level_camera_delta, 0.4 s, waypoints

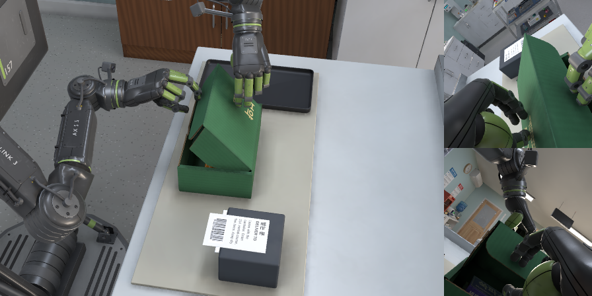R -65 785 967, 83 56 -3, 56 -83 0, 33, tips 15 23 124, 24 72 126, 6 71 125, -10 40 66, -22 40 60. L 49 773 964, 1 100 -7, -8 7 99, 13, tips 15 -33 124, 23 -61 125, 6 -61 125, -10 -40 66, -22 -39 59. Base. Camera 925, 0 69 72, 100 -1 0

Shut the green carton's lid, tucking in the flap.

R496524498500501506501t500499500m500502501r500500500l501500499 L480506503502501501501t500501500i500500500m500500500r500500500l500500500 B500500500
